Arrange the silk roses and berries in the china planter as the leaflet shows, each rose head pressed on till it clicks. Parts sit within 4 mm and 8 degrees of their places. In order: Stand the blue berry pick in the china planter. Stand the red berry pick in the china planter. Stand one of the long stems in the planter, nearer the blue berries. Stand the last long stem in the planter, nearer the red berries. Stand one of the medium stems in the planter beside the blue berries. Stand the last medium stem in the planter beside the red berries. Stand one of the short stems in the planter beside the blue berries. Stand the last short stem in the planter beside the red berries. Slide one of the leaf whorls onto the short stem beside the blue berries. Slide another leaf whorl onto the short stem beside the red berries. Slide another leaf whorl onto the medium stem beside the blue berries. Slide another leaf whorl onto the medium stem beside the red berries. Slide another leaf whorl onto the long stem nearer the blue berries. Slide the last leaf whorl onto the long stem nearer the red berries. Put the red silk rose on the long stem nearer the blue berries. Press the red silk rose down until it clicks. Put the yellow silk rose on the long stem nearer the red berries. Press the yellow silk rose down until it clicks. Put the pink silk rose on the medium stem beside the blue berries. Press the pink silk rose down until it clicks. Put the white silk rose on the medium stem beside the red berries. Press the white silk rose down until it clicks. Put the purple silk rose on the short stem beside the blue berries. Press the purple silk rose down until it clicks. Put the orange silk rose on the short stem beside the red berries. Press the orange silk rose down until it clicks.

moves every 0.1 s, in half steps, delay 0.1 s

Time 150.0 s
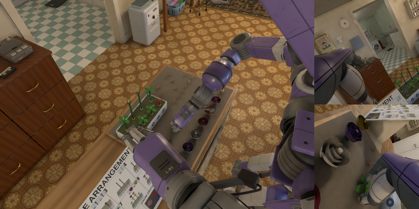C552 R512718390468591525439500421019t515523625i515570626m506543574r490540566e590646447 L494600300477588542560547436096t515512623i521394624m504394625r487393622e570605223

Rt500504499i500496499m500501498r500500498
Rm500500498r500500497
Rm500500497
R500498500m500500498r500500498
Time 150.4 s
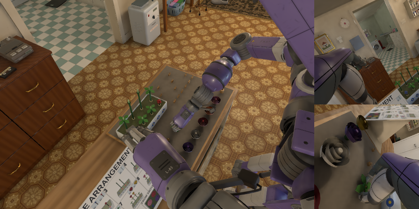C552 R512718390468591525439500421014t515526624i515567625m506544573r490540565e590646447 L494600300477588542560547436096t515512623i521394624m504394625r487393622e570605223

R500482500
R497462500m500500499
R488438501500504500500
R476422500500510500500
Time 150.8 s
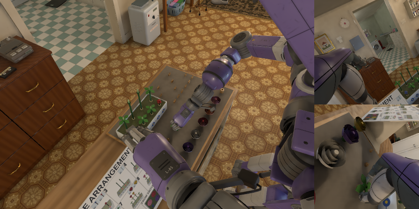C552 R512713390467591525439500421014t515526624i515567625m506543571r490540563e589643449 L494600300477588542560547436096t515512623i521394624m504394625r487393622e570605223

R457414498499518498500e464458498
R443414499499524498500e452458488
R433412499502528499500
R434414497502528499500
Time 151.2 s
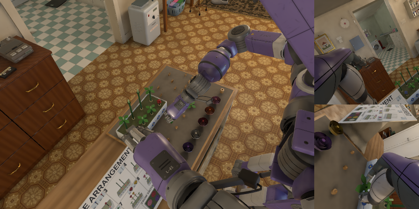C552 R504697390471591528430499429014t515526624i515567625m506543571r490540563e583636448 L494600300477588542560547436096t515512623i521394624m504394625r487393622e570604223

R436412499500528500500
R431410500500530500500
R430416501500530500500
R425422504501530502500e444454456
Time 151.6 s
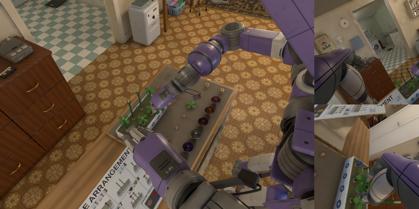C552 R490678390478592534416500445014t515526624i515567625m506543571r490540563e571629442 L494600300477588542560547436096t515512623i521394624m504394625r487393622e570604223

R418436512501530502500e447458449
R410448518501528502500e447466439
R409466523501526502500e451476434
R412482525501524502500
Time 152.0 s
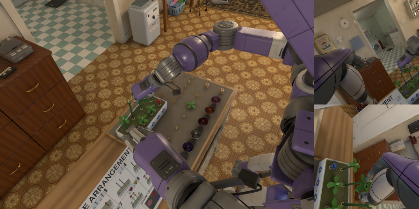C552 R473664392486592538406500465014t515526624i515567625m506543571r490540563e560620431 L494600300476588542560547436096t515512623i521394624m504394625r487393622e570604223

R436506521501518502500
R464526511501510502500
R485530506
R495520503
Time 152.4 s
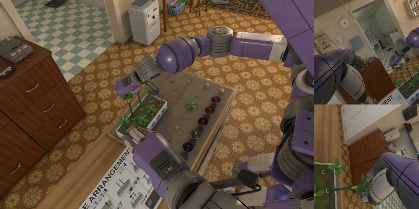C552 R459665396492592539402501478014t515526624i515567625m506543571r490540563e552620418 L494600300477588542560547436096t515512623i521394624m504394625r487393622e570604223

R500510503
hold
hold
R500508500498500501500
